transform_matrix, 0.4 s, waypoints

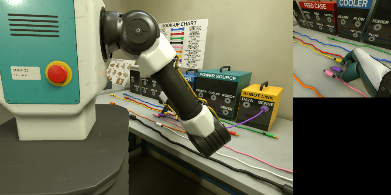R 476 -357 41, 38 43 -82, 75 -66 0, 13, tips 15 27 124, 15 67 126, 6 43 74, -10 40 66, -21 39 59. Base. Camera -411 -177 377, 96 -8 -28, -7 -100 3
matrix: 0.538 0.754 0.376 0.476 0.617 -0.657 0.433 -0.357 0.574 -0.001 -0.819 0.041; gripper: 0.013; thumb: 0.015 0.027 0.124; index: 0.015 0.067 0.126; middle: 0.006 0.043 0.074; ring: -0.010 0.040 0.066; little: -0.021 0.039 0.059
base: 0.000 0.000 0.000

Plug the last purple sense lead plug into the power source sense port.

matrix: 0.525 0.747 0.409 0.481 0.589 -0.665 0.458 -0.351 0.614 0.001 -0.789 0.012
base: 0.000 0.000 0.001
